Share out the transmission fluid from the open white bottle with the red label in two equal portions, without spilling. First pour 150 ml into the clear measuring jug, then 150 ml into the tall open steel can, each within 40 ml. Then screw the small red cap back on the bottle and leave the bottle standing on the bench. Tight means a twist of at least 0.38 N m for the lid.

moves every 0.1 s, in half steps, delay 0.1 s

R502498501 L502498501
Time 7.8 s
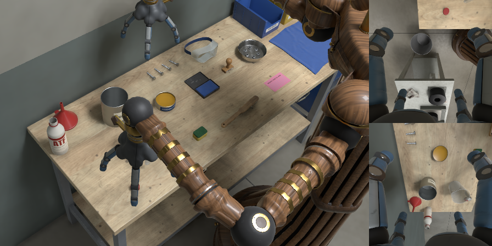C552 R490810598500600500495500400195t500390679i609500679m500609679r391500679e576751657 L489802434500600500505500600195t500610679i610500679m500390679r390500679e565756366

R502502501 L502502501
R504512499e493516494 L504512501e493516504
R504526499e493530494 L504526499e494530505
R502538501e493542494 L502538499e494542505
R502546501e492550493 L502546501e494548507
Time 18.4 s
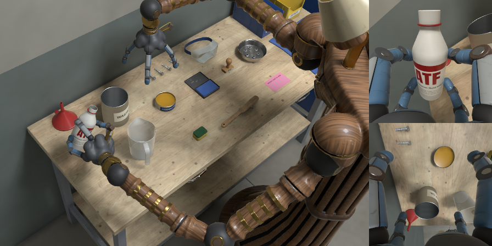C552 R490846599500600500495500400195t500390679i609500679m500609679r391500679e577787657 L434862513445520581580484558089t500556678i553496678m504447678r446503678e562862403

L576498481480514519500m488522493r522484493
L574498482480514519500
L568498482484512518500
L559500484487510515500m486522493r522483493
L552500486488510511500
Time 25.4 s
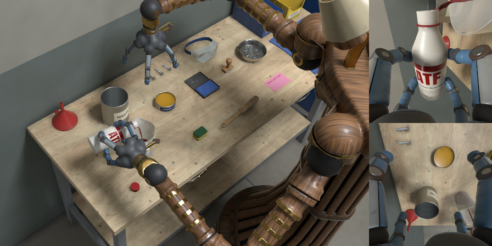C552 R490846598500600500495500400195t500390679i609500679m500609679r391500679e576787657 L459858506439526574568565533087t500555678i552494677m503449678r446506678e578864386

L501502498515500477500e493496508
L502502499516500473500
L506504502518500474500
L506506500515500475500
L506502500511500484500t500480494m497525492r527494492
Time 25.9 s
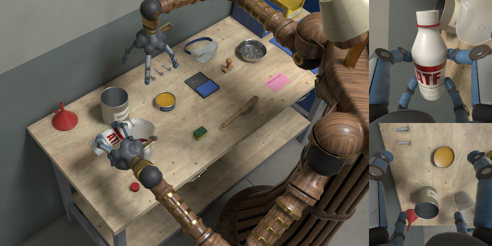C552 R490846598500600500495500400195t500390679i609500679m500609679r391500679e576787657 L459860506445529579581541541087t500555678i552493677m503449678r446506678e577864387

L502496501504500493500
L495486509501502498500
L491474518496504499500
L481468528494504498500
L475466536495506496500
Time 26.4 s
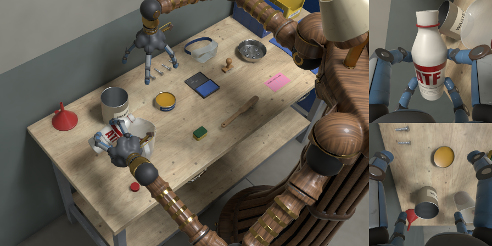C552 R490846598500600500495500400195t500390679i609500679m500609679r391500679e576787657 L456856510449531580584538539086t500555678i552493677m504449678r446506678e571859388

L468472547495506496500
L462478553492506498500
L457488562492506498500
L453494568492506498500
L453504570492508498500
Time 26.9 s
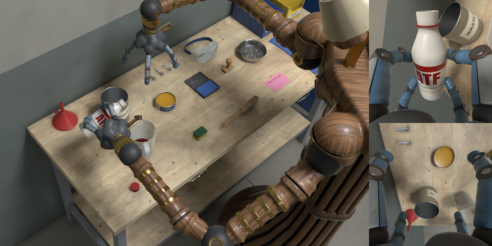C552 R490846598500600500495500400195t500390679i609500679m500609679r391500679e576787657 L445853526456539581588536531086t500555678i552493677m504449678r446506678e553845400

L453512570492508498500
L454518566492506498500
L456520560492504498500
L462522553492504498500
L468520547494504498500
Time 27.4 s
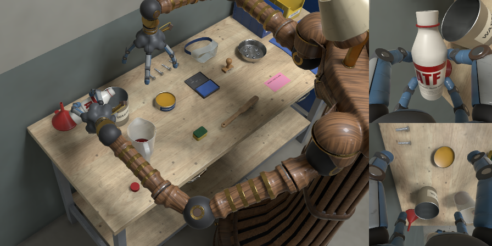C552 R490846599500600500495500400195t500390679i609500679m500609679r391500679e577787657 L432858545463546581591535522086t500555678i552493677m504449678r446506678e540836422

L472520538494504498500
L477520531494504498500
L483516524496502499500
L489512518496502499500
L496504507
